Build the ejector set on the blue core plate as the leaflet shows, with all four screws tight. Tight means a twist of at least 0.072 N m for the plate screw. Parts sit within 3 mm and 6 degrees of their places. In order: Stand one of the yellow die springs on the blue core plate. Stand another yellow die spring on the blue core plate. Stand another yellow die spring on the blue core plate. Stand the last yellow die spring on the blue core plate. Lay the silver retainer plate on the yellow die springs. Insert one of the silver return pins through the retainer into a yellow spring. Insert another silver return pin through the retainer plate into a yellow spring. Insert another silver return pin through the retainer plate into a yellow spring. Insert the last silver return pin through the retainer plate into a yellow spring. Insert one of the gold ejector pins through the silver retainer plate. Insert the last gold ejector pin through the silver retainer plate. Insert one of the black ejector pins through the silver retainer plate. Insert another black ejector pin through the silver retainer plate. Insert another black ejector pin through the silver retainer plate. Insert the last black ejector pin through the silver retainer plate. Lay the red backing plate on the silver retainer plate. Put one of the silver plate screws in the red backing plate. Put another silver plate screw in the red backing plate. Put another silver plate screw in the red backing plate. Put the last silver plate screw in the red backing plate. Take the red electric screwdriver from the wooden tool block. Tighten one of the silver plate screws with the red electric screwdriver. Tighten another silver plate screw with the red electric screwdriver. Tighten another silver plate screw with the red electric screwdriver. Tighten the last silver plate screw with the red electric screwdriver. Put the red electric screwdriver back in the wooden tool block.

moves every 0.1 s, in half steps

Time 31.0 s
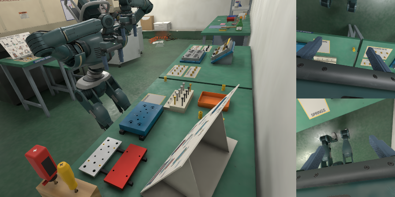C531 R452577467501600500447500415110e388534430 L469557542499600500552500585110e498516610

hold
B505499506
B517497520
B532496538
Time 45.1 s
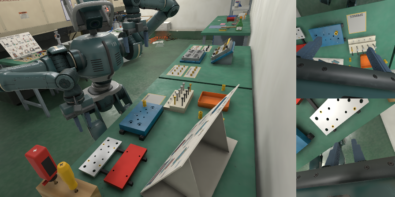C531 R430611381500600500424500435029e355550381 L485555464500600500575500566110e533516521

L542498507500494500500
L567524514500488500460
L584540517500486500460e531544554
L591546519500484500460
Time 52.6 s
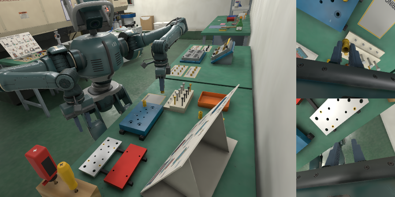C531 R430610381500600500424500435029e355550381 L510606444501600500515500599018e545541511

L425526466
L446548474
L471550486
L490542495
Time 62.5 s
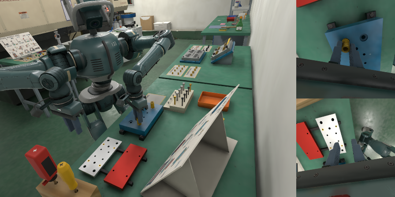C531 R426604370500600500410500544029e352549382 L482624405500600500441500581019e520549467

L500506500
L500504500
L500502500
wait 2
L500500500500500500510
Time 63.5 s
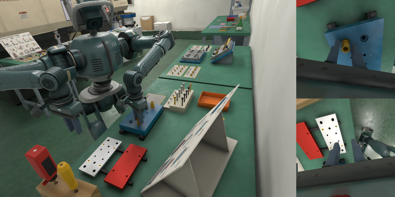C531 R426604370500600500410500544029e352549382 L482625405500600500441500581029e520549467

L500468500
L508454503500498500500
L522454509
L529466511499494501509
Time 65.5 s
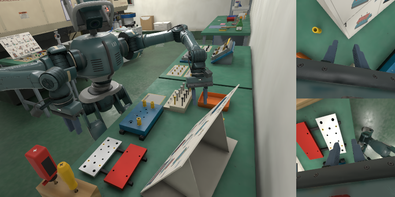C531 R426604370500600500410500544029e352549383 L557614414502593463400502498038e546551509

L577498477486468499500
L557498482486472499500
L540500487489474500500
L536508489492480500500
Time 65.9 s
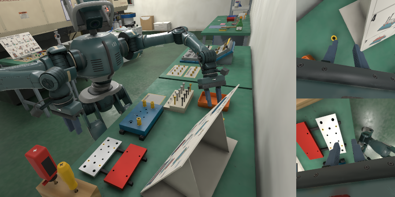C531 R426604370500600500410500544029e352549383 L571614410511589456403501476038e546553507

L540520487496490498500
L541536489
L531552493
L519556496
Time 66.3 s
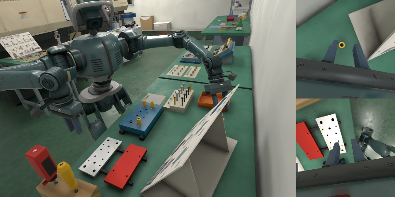C531 R426604370500600500410500544029e352549383 L579622408514588455404500472038e546558503

L509542497
L501524499
hold
hold
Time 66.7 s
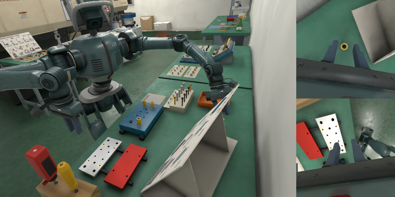C531 R426604370500600500410500544029e352549383 L580628408514588455404501472038e546562501

hold
hold
L501510499
L501522499
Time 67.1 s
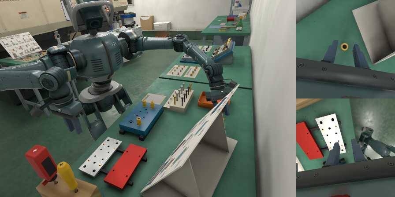C531 R426604370500600500410500544029e352549383 L580629408514588455404501472038e546562501

L501530499
L500532500
L500526500
L500520500
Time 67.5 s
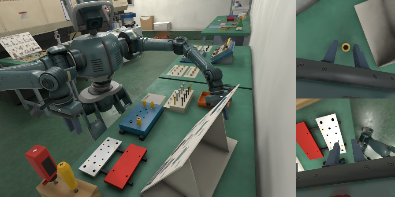C531 R426604370500600500410500544029e352549383 L581635408514588455404501472038e545566500

L500512500
hold
hold
L499500499500500500475
hold
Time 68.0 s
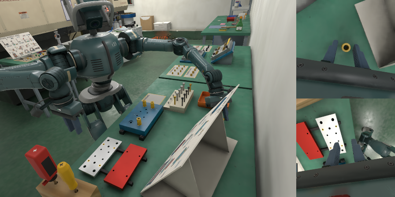C531 R426604370500600500410500544029e352549383 L581637408514588455404501472037e545567500

L500500500
hold
hold
hold
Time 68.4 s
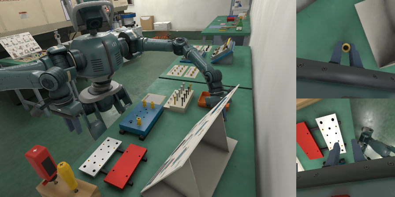C531 R426604370500600500410500544029e352549383 L581637408514588455404501472018e545567500

L500496500
L500480500
L494460503
L473448509
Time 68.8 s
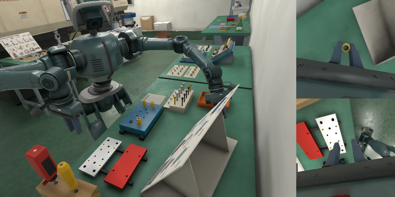C531 R426604370500600500410500544029e352549383 L579631408514588455404501472018e545564501

L447448516
L421464524e508450541
L404482529500500503500e506456538
Re501494501 L397492530
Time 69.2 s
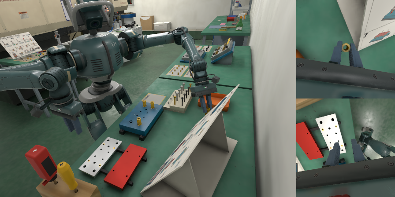C531 R426605370500600500410500544029e352549383 L561624413514588454404501471018e547554510

L397494530
L397492530
L398492529
L397492524
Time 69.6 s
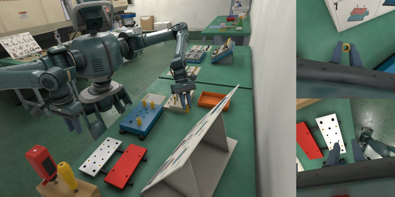C531 R426604370500600500410500544029e352549383 L539622420514588454404500471018e547549514

L396494520
L396492509e489480467
L395492496
L397492483
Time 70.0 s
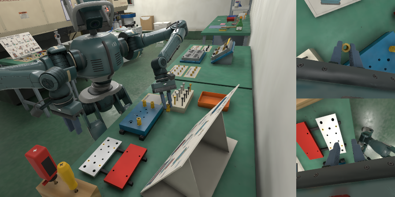C531 R426604370500600500410500544029e352549383 L515620420514588454404500471018e545545508

L398492478501500501500
L399492476e463488419
L399492474e458486419
L399490474e449488419
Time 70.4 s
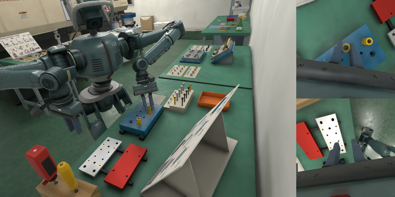C531 R426604370500600500410500544029e352548383 L495618415514588455404500471018e538542490

L402492474501500499500e444492421
L410492477e445496431
L421496480e450498443
L447508487
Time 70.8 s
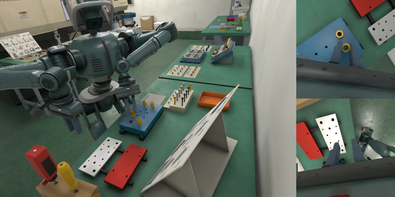C531 R426604370500600500410500544029e352548383 L474617409514588455404501471018e526541475

L473520492
L492526497
L497522500
L499514501
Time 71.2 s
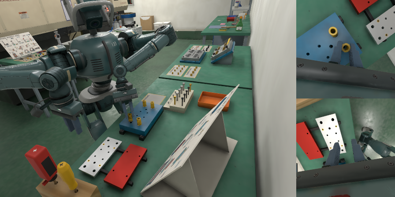C531 R426604370500600500410500544029e352548383 L471622409514588455404501471018e523544471

hold
hold
hold
L500504500
L501508501
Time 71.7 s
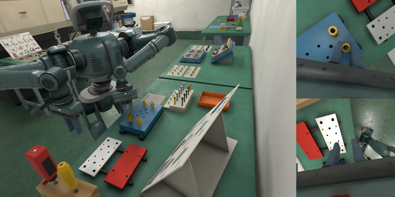C531 R426604370500600500410500544029e352548383 L471622409514588455404501471018e523545471

L501508501
L500508500
L500508500
L500508500
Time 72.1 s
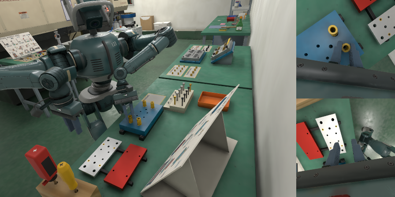C531 R426604370500600500410500544029e352548383 L472624409514588455404501471018e523546471

hold
hold
R503490500 L500500500500500500511
R508484500
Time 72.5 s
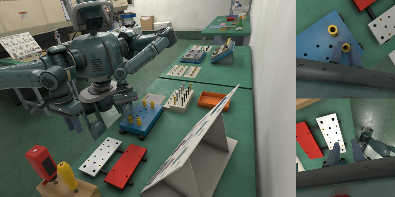C531 R427603370500600500410500544029e352548383 L471625409514588455404501471022e523546470

R521502499
R533530497500500500540
R545558496500500500540
R552572498500502500540 L500498500
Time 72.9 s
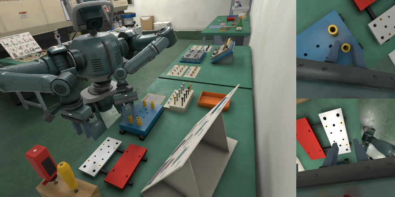C531 R435612370500600500410500544042e359548380 L471625409514588455404501471029e523546470

R554576496500502500540 L500480500
R550574498499500499540 L501462501
R531564498499500499540 L511454512
R516550499499500499535e524510494 L523454522e521466535
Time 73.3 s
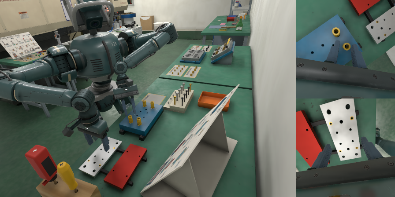C531 R443627369500600500410500545078e371551376 L473616411514588455404501471029e525542473

R507534499 L533470532507500502500e528474542
R503522500 L541490541511500503497e535488547
R500512500500500500500 L557496556513500505500e546492564
L570496569514500503500
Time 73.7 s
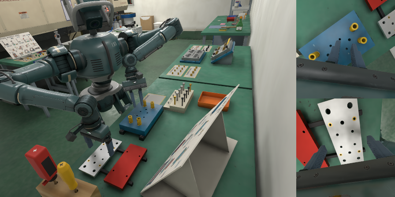C531 R444631369500600500410500544099e373552375 L484613422512592462404500471026e532538485

R500500500 L575496575514500503500
L575496575514500503500
L574496574514500503500
L576496574514500503500e530506603
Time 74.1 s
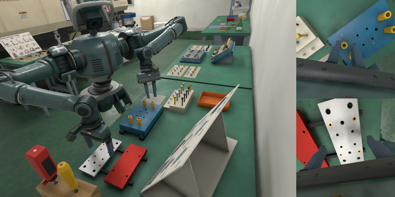C531 R444631369500600500410500544099e373552375 L501612438509595471404500472026e543540507

L576496574514500503500e522508603
L575496575515500505500e516516602
L576496574514498503500e509520598
L576496574514498503500e502522596
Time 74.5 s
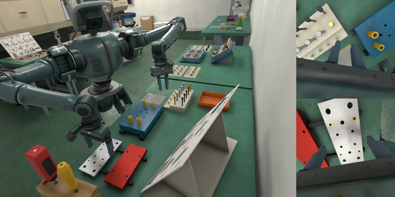C531 R444631369500600500410500544099e373552375 L518611455506598481404500471026e547543530

L576496574514500503500e495522592
L576496574514500503500
L578494572515500502500
L575494572515500502500
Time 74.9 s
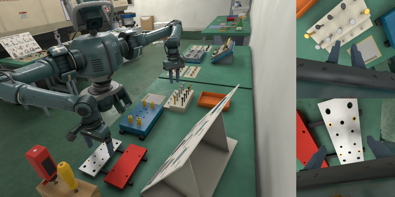C531 R444631369500600500410500544099e373552375 L535610472502600492404500472026e545549549

L567496563513500502500
L556496552513500502500
L537498534510498502500
L521502519506498500500
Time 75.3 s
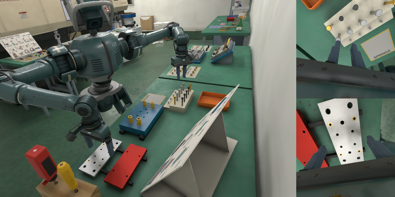C531 R444631369500600500410500544099e373552375 L545609482500600499404499471026e542553558

L516516515504500499500
L518528516
L512528510
L506522503
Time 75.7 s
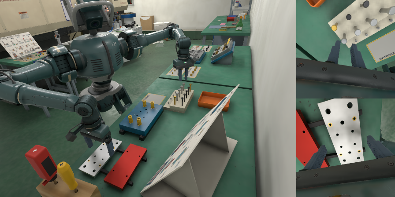C531 R444631369500600500410500544099e373552375 L548615485500600500404500471026e542555560

hold
L500502500
hold
hold
R499512501
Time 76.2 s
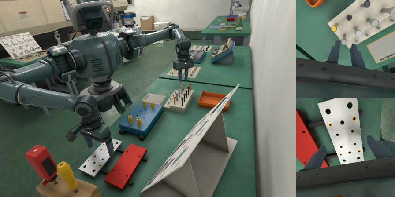C531 R444631369500600500410500544099e373552375 L548615485500600500404500471026e542556560

R496522501
R497528500
R499528499
R500526500
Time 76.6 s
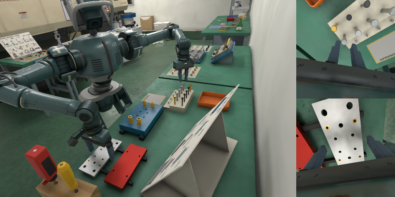C531 R443637370500600500410500544099e373555375 L548615485500600500404500471026e542556560

R500520500
R500512500
hold
hold
R500500500500500500470
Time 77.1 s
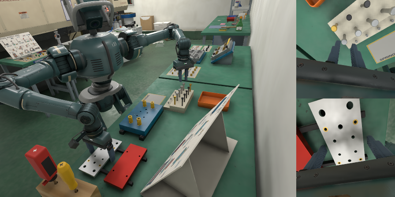C531 R443639370500600500410500544099e374556375 L548615485500600500404500471026e542556560

hold
hold
hold
hold
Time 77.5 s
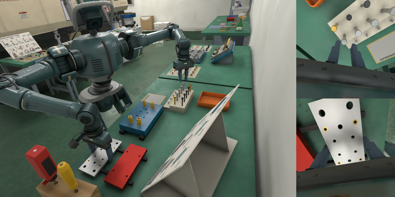C531 R443640370500600500410500544080e374556375 L548615485500600500404500471026e542556560

hold
R500496500
R500480500
R501458501
R505434514
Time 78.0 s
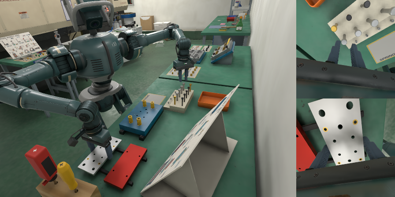C531 R443635370500600500410500544080e373554375 L548615485500600500404500471026e542556560

R510416532e495462507
R521422552e510462505
R527440570e524470502
R531462583e537472501
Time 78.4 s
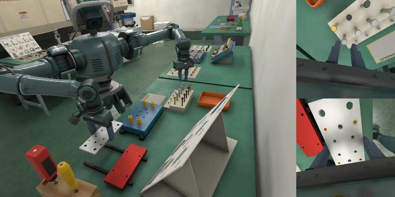C531 R447619380500600500410500544080e374547376 L548615485500600500404500471026e542556560

R535476590
R536484595
R536484595
R536484595
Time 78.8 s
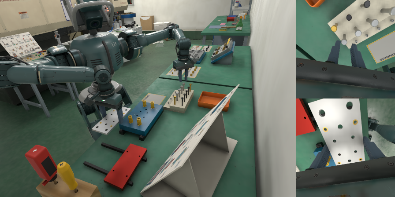C531 R455615401500600500410500544080e387542376 L548615485500600500404500471026e542556560

R536484595500500500500e576474514
R535486590e577474518
R532490582e571480521
R522508559
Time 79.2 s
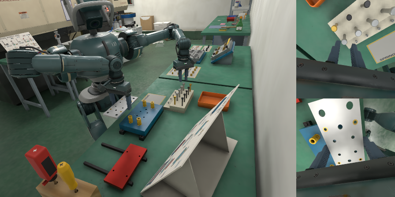C531 R463612421500600500410500544080e403537380 L548615485500600500404500471026e542556560

R513522534
R505526514
R503520503
hold
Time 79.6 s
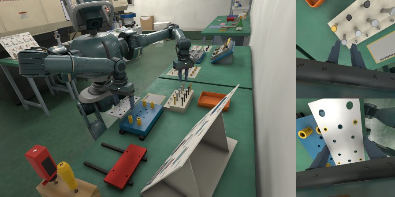C531 R465618426500600500410500544080e409539381 L548615485500600500404500471026e542556560

R500502500
hold
hold
R516498499
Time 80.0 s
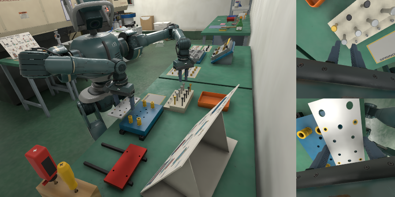C531 R465618426500600500410500544080e409539381 L548615485500600500404500471026e542556560

R533498497
R544498497
R550498498
R552498498
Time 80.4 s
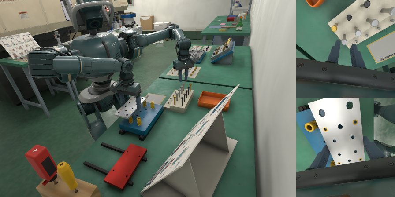C531 R474618425500600500410500544080e416541383 L548615485500600500404500471026e542556560

R551500496
R544500497
R534500498
R521506499
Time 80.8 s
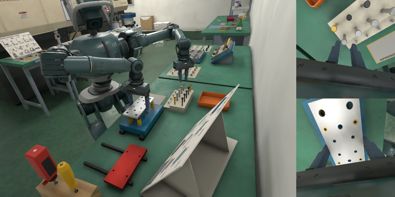C531 R483619425500600500410500544080e423543386 L548615485500600500404500471026e542556560

R511510498
R504510499
R500508500
hold
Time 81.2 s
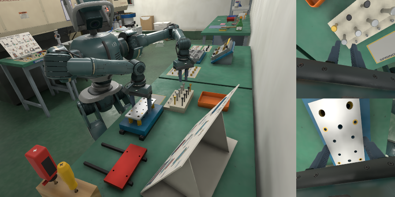C531 R485621425500600500410500544080e424544386 L548615485500600500404500471026e542556560

R500500500
hold
hold
R500494500
R499492501
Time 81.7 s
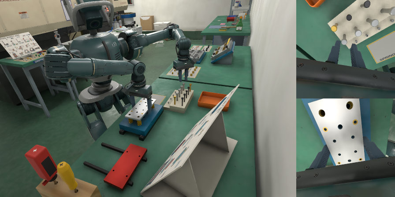C531 R485621425500600500410500544080e424544386 L548615485500600500404500471026e542556560

hold
hold
R500502500
R500504500
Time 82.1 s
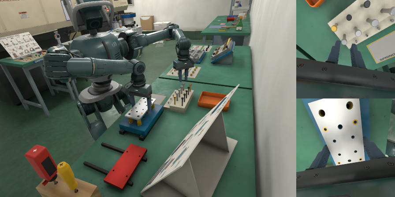C531 R485621425500600500410500544080e424544386 L548615485500600500404500471026e542556560

hold
hold
hold
R500494500
R500490500
